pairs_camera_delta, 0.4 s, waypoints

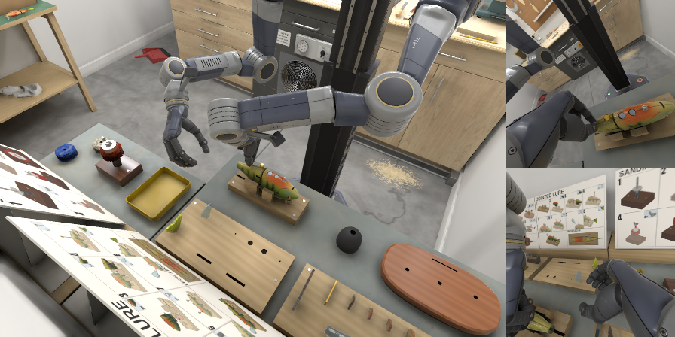R -144 -35 807, 61 75 24, -55 62 -56, 38, tips 15 20 124, 21 73 125, 4 73 125, -13 74 121, -28 76 110. L -7 -21 812, -3 70 72, -35 66 -66, 0, tips 15 -42 124, 17 -53 125, 7 -45 63, -10 -43 56, -22 -42 51. Base. Camera 1569, 2 -66 -75

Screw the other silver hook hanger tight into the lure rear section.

R: position x=+0 y=+0 z=+0 grip=+1 thumb thumb_x=+0 thumb_y=+0 thumb_z=+0 middle middle_x=+0 middle_y=+0 middle_z=+0 ring ring_x=+0 ring_y=-1 ring_z=+0 little little_x=+0 little_y=+0 little_z=+0 | L: position x=+0 y=-2 z=-2 rotation rx=-6.4 ry=-22.4 rz=-24.4 grip=+1 thumb thumb_x=-1 thumb_y=+9 thumb_z=+0 index index_x=-1 index_y=-7 index_z=+0 middle middle_x=+0 middle_y=+0 middle_z=+1 ring ring_x=+0 ring_y=+0 ring_z=+1 little little_x=+0 little_y=+0 little_z=+1 | base forward=+0 left=+0 turn_left=+0.0
